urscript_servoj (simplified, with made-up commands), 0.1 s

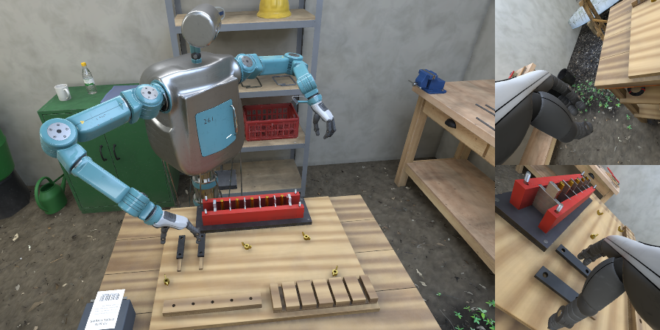R joints 58 93 -94 114 111 -22 -52, 318 -378 917, -1 3 -100, 68 73 1, 96, tips 16 -12 123, 21 106 124, 4 106 126. L joints 48 80 -51 131 52 -66 54, 421 331 1056, 0 0 -100, -100 0 0, 23, tips 15 -28 124, 22 -66 125, 5 -66 125. Torso joints 395. Base. Camera 1002 -763 1716, -57 60 -56, 74 67 -3
right: servoj([1.0040, 1.6179, -1.6421, 1.9852, 1.9436, -0.3791, -0.9065])
right: rq_move(0)
right: set_thumb([0.016, -0.012, 0.123])
right: set_index([0.021, 0.106, 0.124])
right: set_middle([0.004, 0.106, 0.126])
left: servoj([0.8439, 1.3976, -0.8868, 2.2782, 0.9012, -1.1575, 0.9404])
left: rq_move(193)
left: set_thumb([0.015, -0.028, 0.124])
left: set_index([0.022, -0.066, 0.125])
left: set_middle([0.005, -0.066, 0.125])
set_torso([0.395])
set_base([0.000, 0.000, 0.0000])

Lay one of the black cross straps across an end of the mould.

right: servoj([1.0061, 1.6042, -1.6350, 1.9803, 1.9211, -0.3838, -0.8772])
right: set_thumb([0.016, -0.007, 0.124])
right: set_index([0.021, 0.104, 0.125])
right: set_middle([0.004, 0.104, 0.126])
left: rq_move(192)
left: set_thumb([0.015, -0.028, 0.125])
left: set_middle([0.005, -0.067, 0.125])
set_base([0.000, 0.000, -0.0002])
